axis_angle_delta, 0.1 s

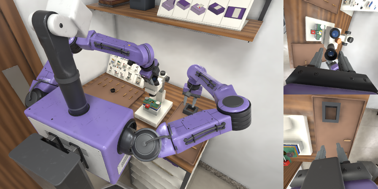R 530 -311 172, 0 0 -100, 7 -100 0, 38. L 449 -113 342, 51 -6 -86, 85 -13 52, 49. Base. Camera -203 -354 812, 69 33 -64, 43 -90 0

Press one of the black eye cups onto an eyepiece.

right position: 0.0 0.0 0.0
left position: 0.0 0.0 0.0; rotation: 0.66 0.40 0.63 0.2; gripper: 4.6
